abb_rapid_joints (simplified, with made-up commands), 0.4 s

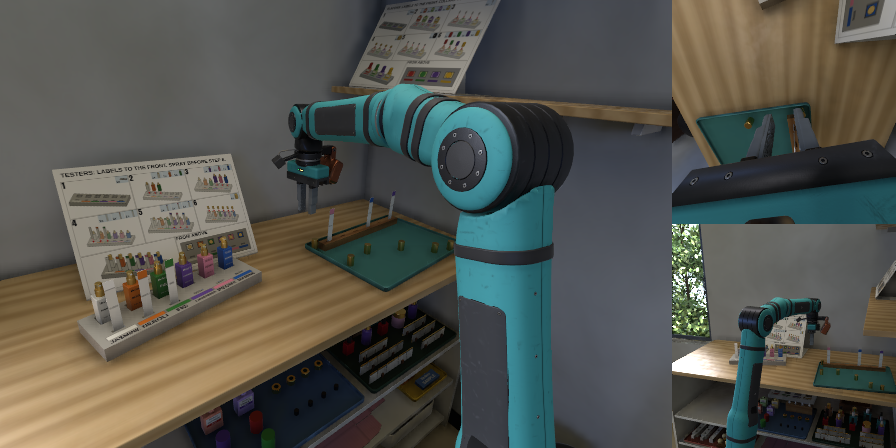R joints -7 11 87 0 82 69, 764 86 161, 0 0 -100, 88 47 0, 28. Camera -93 339 488, 86 -34 -38, -35 -94 5
MoveAbsJ [-7.0,10.8,86.7,0.0,82.2,68.7], v10, fine, tool0;
g_MoveTo 28.0;

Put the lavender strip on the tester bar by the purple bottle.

MoveAbsJ [2.9,16.4,77.7,-0.1,85.6,60.2], v300, fine, tool0;
